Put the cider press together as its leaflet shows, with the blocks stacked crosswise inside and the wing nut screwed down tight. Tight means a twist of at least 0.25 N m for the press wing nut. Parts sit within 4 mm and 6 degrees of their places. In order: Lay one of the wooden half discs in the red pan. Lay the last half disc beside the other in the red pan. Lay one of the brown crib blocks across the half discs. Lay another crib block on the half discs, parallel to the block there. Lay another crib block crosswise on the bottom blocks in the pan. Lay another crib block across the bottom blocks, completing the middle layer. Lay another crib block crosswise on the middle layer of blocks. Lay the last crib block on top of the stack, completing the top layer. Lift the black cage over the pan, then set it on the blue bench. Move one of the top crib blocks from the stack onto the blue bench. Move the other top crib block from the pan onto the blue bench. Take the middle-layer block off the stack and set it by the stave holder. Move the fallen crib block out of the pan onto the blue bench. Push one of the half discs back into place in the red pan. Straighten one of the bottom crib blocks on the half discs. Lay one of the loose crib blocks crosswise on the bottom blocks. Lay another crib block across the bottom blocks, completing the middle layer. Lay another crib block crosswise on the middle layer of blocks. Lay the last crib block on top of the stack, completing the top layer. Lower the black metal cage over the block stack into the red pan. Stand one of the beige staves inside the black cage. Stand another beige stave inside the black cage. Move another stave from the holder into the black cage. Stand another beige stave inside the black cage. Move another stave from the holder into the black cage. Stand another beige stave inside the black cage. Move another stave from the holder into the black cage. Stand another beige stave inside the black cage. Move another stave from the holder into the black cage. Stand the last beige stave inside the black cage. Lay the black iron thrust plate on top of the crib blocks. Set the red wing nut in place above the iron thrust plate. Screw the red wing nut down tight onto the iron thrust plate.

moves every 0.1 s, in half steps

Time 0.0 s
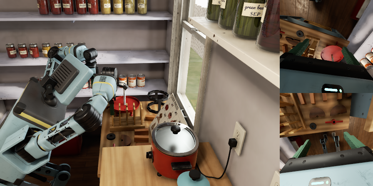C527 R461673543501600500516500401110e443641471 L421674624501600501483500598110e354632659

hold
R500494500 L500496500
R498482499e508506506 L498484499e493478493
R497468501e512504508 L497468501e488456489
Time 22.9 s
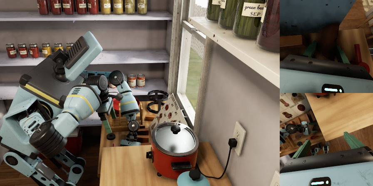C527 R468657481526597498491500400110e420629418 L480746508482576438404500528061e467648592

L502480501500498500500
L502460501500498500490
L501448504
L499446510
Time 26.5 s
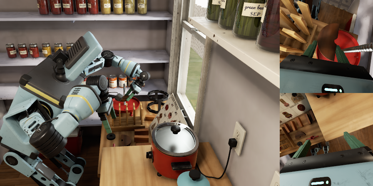C527 R468657481526597498491500400110e420629418 L476710641437577488481500598060e441644671

L498578529502518501500
L497550539
L497522533
L496512518
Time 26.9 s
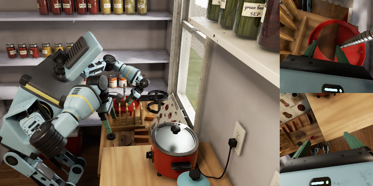C527 R468657481526597498491500400110e420629418 L475725649435576495492500600060e442650671

L500504506
hold
hold
L499502504
hold
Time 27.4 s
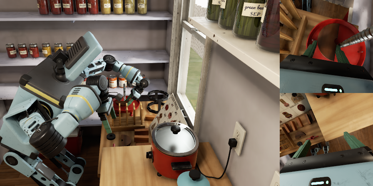C527 R468657481526597498491500400110e420629418 L475725649436576494491500600060e442651671

hold
L508506507
L516512510504502501500
L511516517
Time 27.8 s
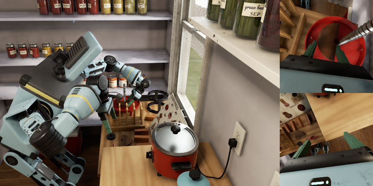C527 R468657481526597498491500400110e420629418 L477727651435576496492499600060e444651670

L504518518
L499522516
L498522512
L500516506503500499500
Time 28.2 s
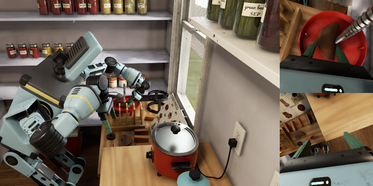C527 R468657481526597498491500400110e420629418 L477731654435576496492499600060e445654669

L499510502
L499506502
L499504502
hold
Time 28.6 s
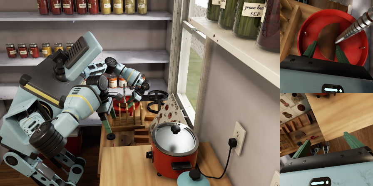C527 R468657481526597498491500400110e420629418 L477732654435576496492498600060e445655669

hold
L499500502500500500500
L500500500
hold
L498500499500498500510
L498500499500498500509
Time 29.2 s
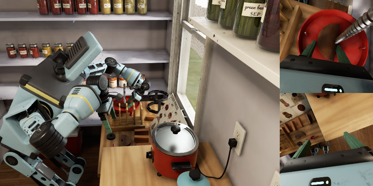C527 R468657481526597498491500400110e420629418 L477732654435576495491498600070e445655669

L500500500500500500500
hold
L501496498
L501470498
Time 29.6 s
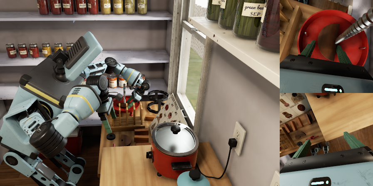C527 R468657481526597498491500400110e420629418 L477732654435576496491498600069e445655669

L500438500
L506418500499492497500
L513412498499482496500
L522408493500472494500
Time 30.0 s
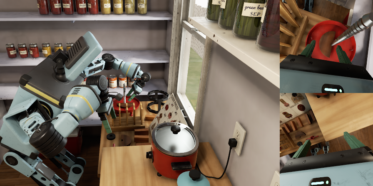C527 R468657481526597498491500400110e420629418 L479714654438578490482498598069e441648672

L524408479501466492500
L518428447503462491500
L508456416503460491500e482476510
L500480398503462492500e487484508
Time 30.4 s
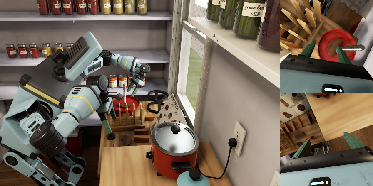C527 R468657481526597498491500400110e420629418 L482701640449583476455499590069e437643675

L495494392505466493500e492488504
L496500391505466493500e501490498
L495502392505466493500e506490494
L495502392505466493500e507488492
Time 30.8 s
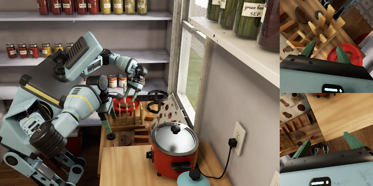C527 R468657481526597498491500400110e420629418 L480701617461587469435498576069e436640675

L495502392505468493500
L495504392506468496500
L495502392506466496500
L495502392506466494500e532472462
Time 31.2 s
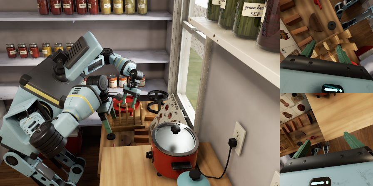C527 R468657481526597498491500400110e420629418 L479701594474590465418499558069e440637671

L495502392508466494500
L494510394508466494500
L494522401508462496500
L497548418510460497500
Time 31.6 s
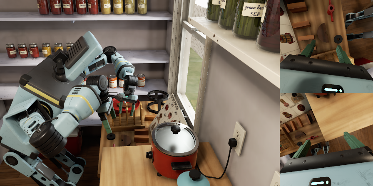C527 R468657481526597498491500400110e420629418 L477704573487593465406499534069e449631659

L501572437512458496500e545504437
L502594463511458498500e539518448
L503604486511462500500e533532461
L504602501511468500500e528550474
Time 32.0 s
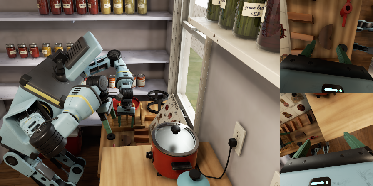C527 R468657481526597498491500400110e420629418 L477724566497596471400499506069e457634648

L502590505509472499500e521554482
L501560504505482498500e513544494
L499530504503490499500e504530501
L504504499
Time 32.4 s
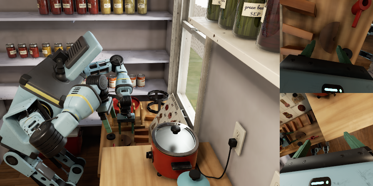C527 R468657481526597498491500400110e420629418 L478735566502597474400500494069e460642646

L497508501
hold
hold
L499520497
L497538497
